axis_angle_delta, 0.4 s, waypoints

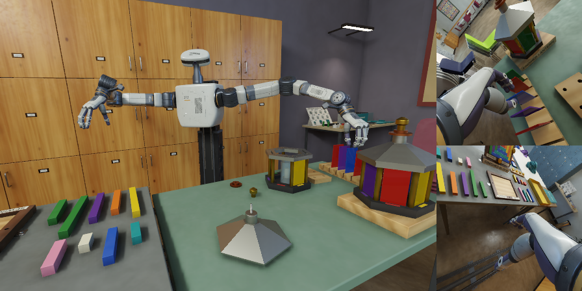R 601 -270 283, 0 0 -100, 100 0 0, 96, tips 15 -12 123, 21 106 124, 4 106 125, -13 107 122, -28 104 102. L 256 849 162, 0 0 -100, -82 -57 0, 22, tips 15 -28 124, 24 -65 125, 7 -66 125, -10 -40 66, -21 -39 59. Base. Camera 1306 611 368, -91 -35 -21, -35 93 -4

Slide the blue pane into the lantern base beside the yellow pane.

right position: 0.0 0.0 0.0
left position: -0.1 0.0 -1.0; gripper: 1.0; thumb: 0.0 -0.6 0.0; index: 0.0 0.7 0.0; middle: 0.0 0.8 0.0; ring: 0.0 0.0 0.0; little: 0.0 0.0 0.0
base: 0.0 0.0 0.0
